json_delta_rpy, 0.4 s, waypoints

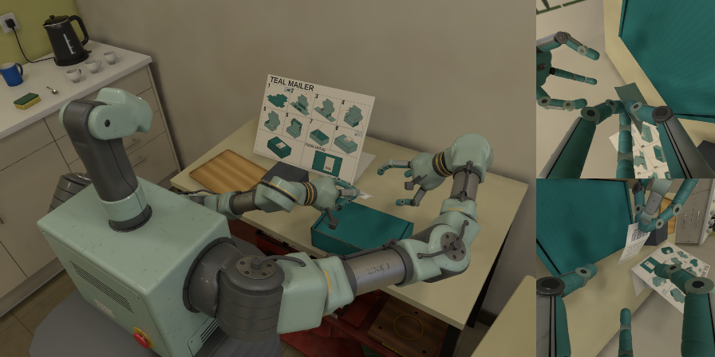R 648 -217 195, 11 70 -71, 66 48 58, 90, tips 0 -53 147, 46 27 146, -46 27 146. L 577 -124 172, 80 -41 -44, -43 11 -89, 0, tips 0 7 146, 6 -4 146, -6 -4 146. Base. Camera -213 -499 951, 59 50 -63, 57 -81 -11

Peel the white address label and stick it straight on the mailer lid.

{"right": {"position": {"x": 0.6, "y": -0.8, "z": -0.7}, "grip": 0.63, "index": {"index_x": 0.3, "index_y": 0.1, "index_z": 0.0}, "middle": {"middle_x": 0.2, "middle_y": 0.0, "middle_z": -0.3}}, "left": {"position": {"x": -26.6, "y": -51.5, "z": -11.0}, "rotation": {"roll": -3.0, "pitch": -15.5, "yaw": 0.9}, "grip": 0.02, "thumb": {"thumb_x": 0.0, "thumb_y": -13.3, "thumb_z": -7.3}, "index": {"index_x": -14.5, "index_y": 9.1, "index_z": -10.6}, "middle": {"middle_x": 15.6, "middle_y": 9.8, "middle_z": -10.8}}, "base": {"forward": -0.1, "left": 0.1, "turn_left": 0.0}}
